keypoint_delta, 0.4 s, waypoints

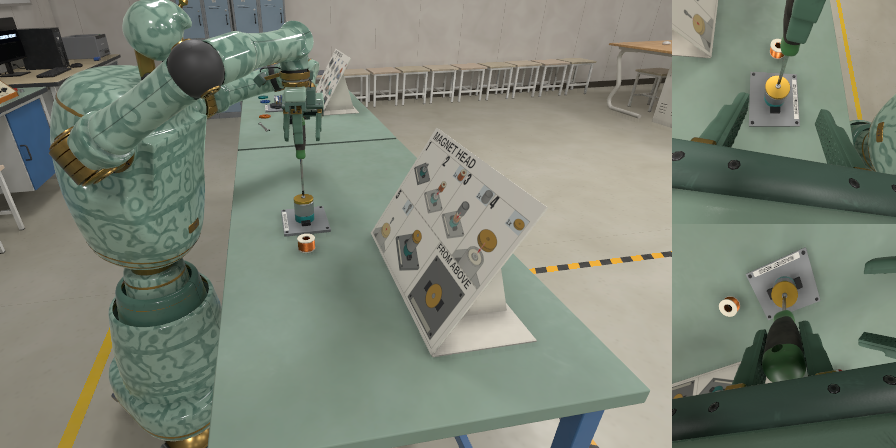R -96 304 1007, 0 100 0, -2 0 100, 32. L -98 332 1107, -2 68 -74, -100 0 2, 72. Base. Camera 540, -1 48 88, 100 2 0

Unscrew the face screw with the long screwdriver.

R499499502485501538517501461 L500500500 B500500500
